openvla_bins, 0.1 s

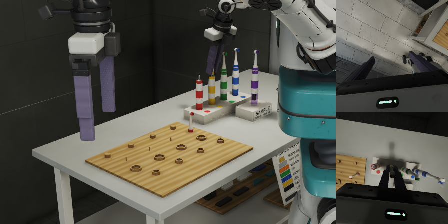R 161 -154 2053, -16 84 52, 70 -27 66, 16. L -126 12 1027, 2 93 36, 17 -36 92, 128. Base. Camera 769, -2 -93 -36

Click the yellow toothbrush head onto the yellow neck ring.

127 130 129 128 128 128 0 128 128 128 128 128 128 255 128 128 128
